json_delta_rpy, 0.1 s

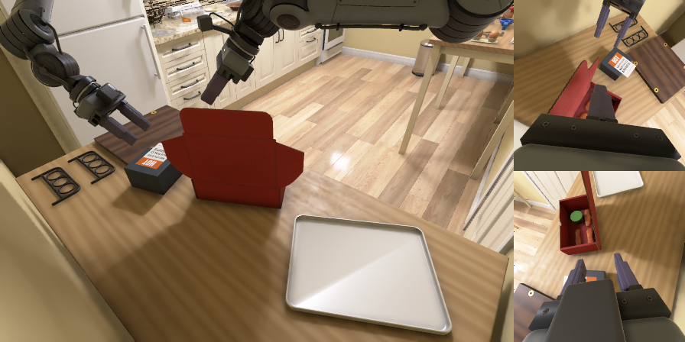R 394 -151 1079, -14 68 -72, 98 20 0, 54. L 306 10 1151, 34 -55 -77, -86 -51 -1, 0. Base. Camera 809 366 1430, -69 -34 -64, -40 92 -6

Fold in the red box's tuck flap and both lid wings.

{"right": {"position": {"x": -1.3, "y": 7.6, "z": -0.9}, "grip": 0.25}, "left": {"position": {"x": 14.5, "y": 3.4, "z": 10.7}, "rotation": {"roll": -0.7, "pitch": -0.2, "yaw": 1.8}}}
